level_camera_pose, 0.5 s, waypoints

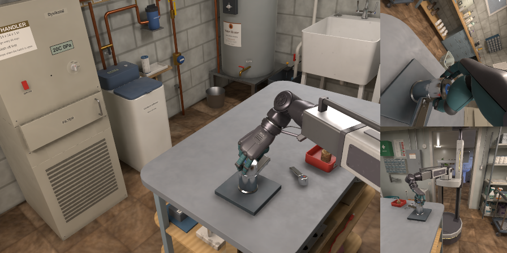R 130 681 840, -21 94 26, -77 1 -64, 49, tips 13 14 123, 23 78 123, 4 79 123, -8 29 64, -17 31 56. Camera 1678, -5 53 85, 100 9 0
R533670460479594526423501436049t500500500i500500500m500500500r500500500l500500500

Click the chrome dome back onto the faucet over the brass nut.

R532670460480594526423501436035t504533490i499478497m502480495r500501499l500500501
